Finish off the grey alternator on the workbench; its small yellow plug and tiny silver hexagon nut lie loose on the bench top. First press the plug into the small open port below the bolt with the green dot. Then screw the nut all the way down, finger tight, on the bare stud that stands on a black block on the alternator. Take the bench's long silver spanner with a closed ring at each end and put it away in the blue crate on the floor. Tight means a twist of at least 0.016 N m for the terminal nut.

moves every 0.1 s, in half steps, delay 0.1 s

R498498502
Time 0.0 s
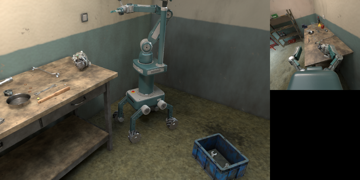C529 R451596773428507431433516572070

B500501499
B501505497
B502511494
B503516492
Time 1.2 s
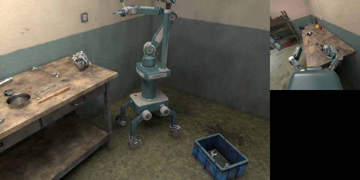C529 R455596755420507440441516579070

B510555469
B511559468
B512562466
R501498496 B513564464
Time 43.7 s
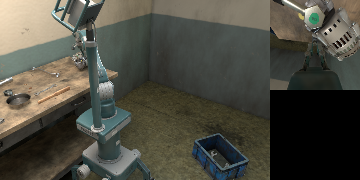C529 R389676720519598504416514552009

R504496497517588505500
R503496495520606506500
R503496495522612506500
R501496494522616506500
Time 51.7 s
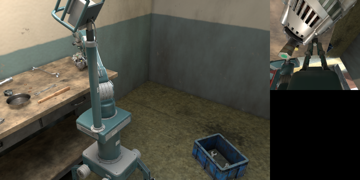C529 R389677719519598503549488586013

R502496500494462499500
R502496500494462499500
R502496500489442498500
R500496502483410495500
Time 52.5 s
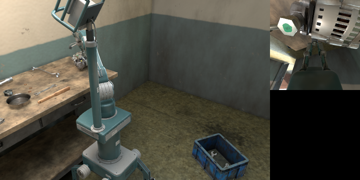C529 R389676720519598504447507585014

R500496498489444498500
R502496498506536501500
R503496495519596504500
R503496495524614505500
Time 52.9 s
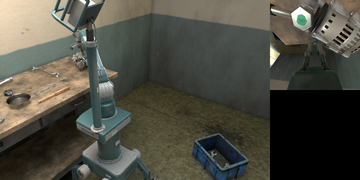C529 R389677720519598503436509576010

R503496493524618505500
R501496494522616506500
R501496494522614506500
R499496494521612504500
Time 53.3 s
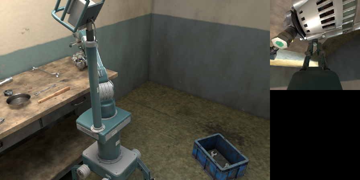C529 R389677720518598504518493598010

R499496494515578503510
R501496496504520501504
R502496498496478499500
R500498500494464499500
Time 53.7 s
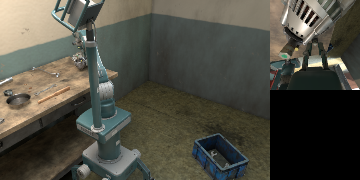C529 R389676719519598504554487583015

R502496500494462499500
R502496500494462499500
R502496500489450498500
R502496500485420495500
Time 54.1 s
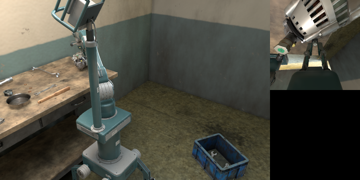C529 R389676719518598504527491596014

R502496502481394496500
R500498502479386496500
R500498502481398496500
R498498500485428497500
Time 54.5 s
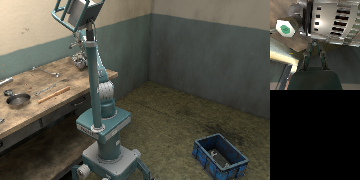C529 R389677720518598504453505588014

R500496498491454498500
R500496498493464497500
R500496498493466497500
R500498500494466499500
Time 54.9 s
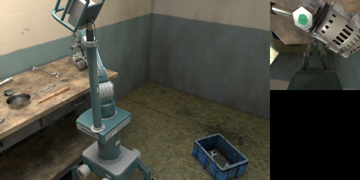C529 R389676720519598504425512565014

R502496500496472499500
R502496498498484498500
hold
hold
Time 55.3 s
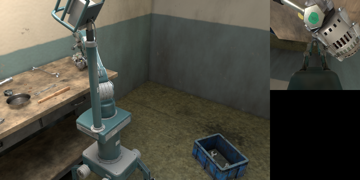C529 R389677721519598504415514551014

R504496497509544502486
R503496495517588505500
R503496495522608506500
R503496493522614506500
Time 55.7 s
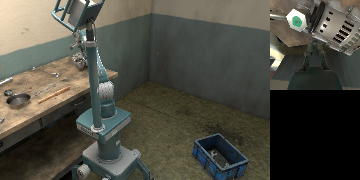C529 R389676720519598504443507582010

R501496494522616506500
R501496494522610506500
R501496494517584503500
R499496496511556502500
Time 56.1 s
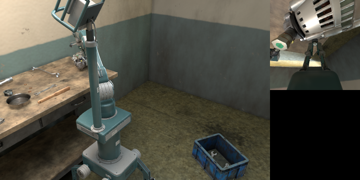C529 R389677719518598504522492597009

R499496496507540503500
R499496496509536502500
R499496496509536502500
R499496496507534503510
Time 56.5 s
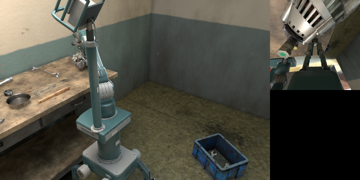C529 R389677719519598504551487585009

R502496498498486500505
R502496500487428497500
R502498502478396494500
R502498502476386495500
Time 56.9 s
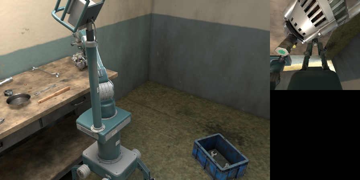C529 R389676719518598504528491595014

R500496502479384496500
R500496502479382496500
R500496502483406495500
R500498500487438497500
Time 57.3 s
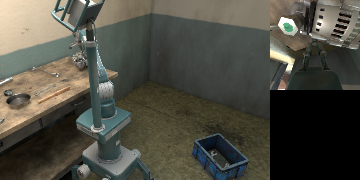C529 R389676720518598504447507584014

R500498498491458498500
R500496498494462499500
R500496498494462499500
R500496498494462499486
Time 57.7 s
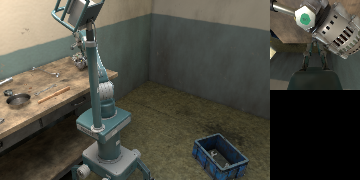C529 R389676720518598504422512561014

R502498498500504500500
R504496497513566502500
R503496495519604504500
R503496495524616505500
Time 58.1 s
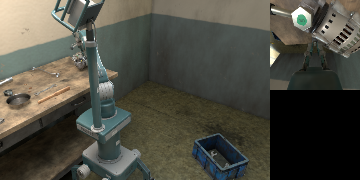C529 R389677720519598504437509577010

R503498493524616505500
R501498494522616506500
R501498494517596505500
R501496496513564503500
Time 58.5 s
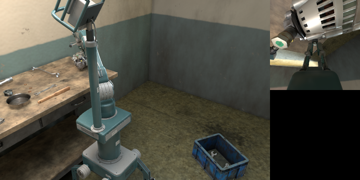C529 R389677720518598504516493598010

R501496496509544502500
R501496496507538503500
R501496496506538501500
R499496496506538501500
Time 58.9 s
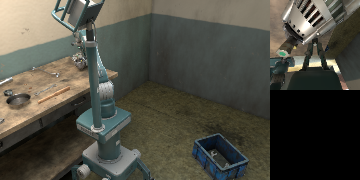C529 R389677719518598504548488587010

R502496498502508500510
R502496500492450500504
R502496500483406497500
R502498502478388494500
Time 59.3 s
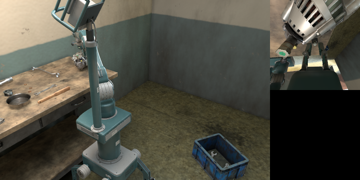C529 R389677719518598504536490593015

R500496502478386494500
R500496502476384495500
R498496502476384495500
R498498502479384496500
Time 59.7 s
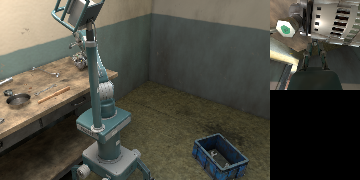C529 R389676720519598504453506588014

R500498500485418497486
R501496496502508500500
R503498495515582503500
R503496493522614506500
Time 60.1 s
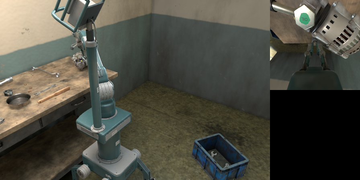C529 R389677721519598504431510572010

R501496494522606506500
R501496494515574503500
R499496496509550502500
R499496496509540502500
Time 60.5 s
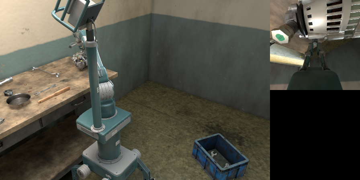C529 R390677720519598504491498600009

R499496496509536502500
R499496496509536502500
R499496496509546502500
R499498496515574503500
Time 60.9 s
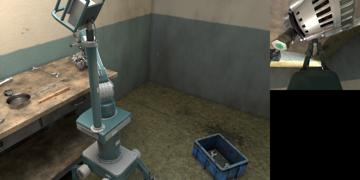C529 R390677719519598504520492598009

R499498496517584505510
R499496496509542502505
R500496498498490500500
R502496500494466499500
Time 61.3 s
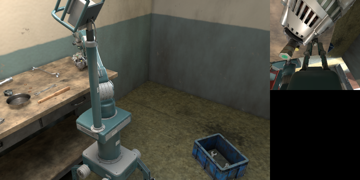C529 R389677719518598503556487582014

R502498500493462497500
R502496500493462497500
R502496500494458499500
R502496500487434498500
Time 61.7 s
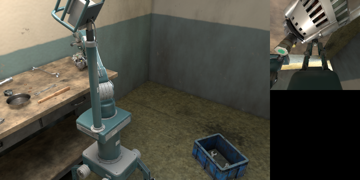C529 R389677719519598504530491595014

R500496500481404496500
R500498502478388494500
R500498502478384494500
R500498502479384496500
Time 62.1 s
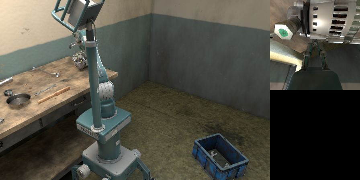C529 R389677720519598504460504592014

R498496500481394496486
R500496498494472499500
R501496496511560502500
R503496495521606504500
